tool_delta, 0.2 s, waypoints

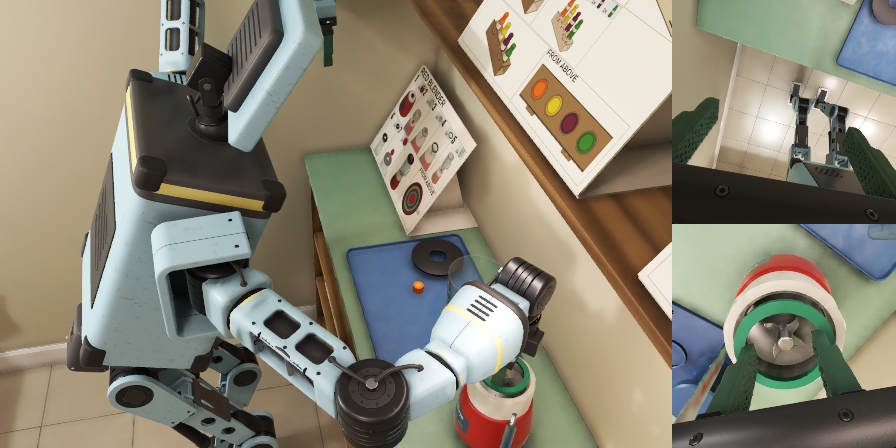R 281 925 679, 1 100 0, 56 -1 83, 48. L -44 637 1331, 0 100 0, 28 0 -96, 110. Base. Camera 1889, -1 65 76, 100 1 0

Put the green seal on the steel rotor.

R500500526500500500509 L500500501 B500500500
